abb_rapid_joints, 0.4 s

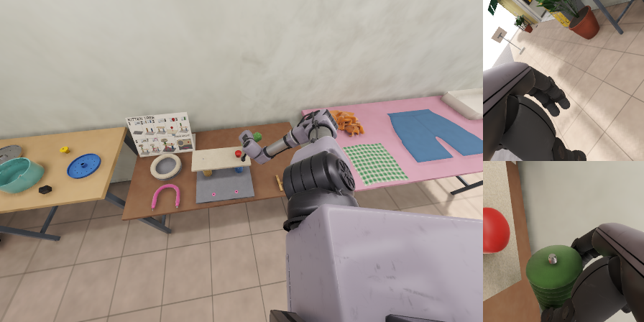R joints -50 62 92 -14 -62 85, 189 -727 947, -35 -55 -76, 73 -67 14, 49, tips 16 15 124, 23 79 125, 5 79 125, -12 43 56, -28 40 51. L joints -8 20 112 5 -58 5, 469 390 978, 15 19 -97, -99 4 -15, 54, tips 16 -12 124, 24 -81 126, 5 -81 125, -11 -40 66, -27 -37 59. Torso joints 600. Base. Head -84 56. Camera 168 -71 1701, 6 -56 -83, -99 -11 0
T_ROB_R: MoveAbsJ [-50.1,61.7,92.0,-14.0,-61.7,84.9], vmax, fine, tool0;
T_ROB_R: g_MoveTo 49.2;
T_ROB_R: Set_thumb [16.4,14.9,124.3];
T_ROB_R: Set_index [23.4,78.8,125.4];
T_ROB_R: Set_middle [5.0,79.3,125.0];
T_ROB_R: Set_ring [-11.8,42.7,55.7];
T_ROB_R: Set_little [-27.7,40.1,50.8];
T_ROB_L: MoveAbsJ [-8.0,20.1,112.1,5.2,-58.3,5.0], vmax, fine, tool0;
T_ROB_L: g_MoveTo 54.2;
T_ROB_L: Set_thumb [15.5,-12.2,124.5];
T_ROB_L: Set_index [23.6,-81.5,125.6];
T_ROB_L: Set_middle [5.0,-81.3,125.4];
T_ROB_L: Set_ring [-11.3,-40.3,65.7];
T_ROB_L: Set_little [-27.0,-37.4,59.5];
Set_torso [599.8];
Set_base [0.0,0.0,0.0];
Set_head [-83.9,56.0];

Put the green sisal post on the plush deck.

T_ROB_R: MoveAbsJ [-49.7,71.1,99.9,-6.0,-62.9,101.3], vmax, fine, tool0;
T_ROB_R: g_MoveTo 34.7;
T_ROB_R: Set_thumb [20.0,54.5,111.5];
T_ROB_R: Set_index [21.4,56.7,120.3];
T_ROB_R: Set_middle [5.0,58.5,118.9];
T_ROB_R: Set_ring [-11.6,42.7,55.6];
T_ROB_R: Set_little [-27.5,40.2,50.8];
T_ROB_L: Set_thumb [15.2,-11.8,124.1];
T_ROB_L: Set_index [23.2,-81.5,125.6];
T_ROB_L: Set_middle [5.0,-81.2,125.4];
T_ROB_L: Set_ring [-11.5,-40.2,65.8];
Set_head [-83.8,56.0];
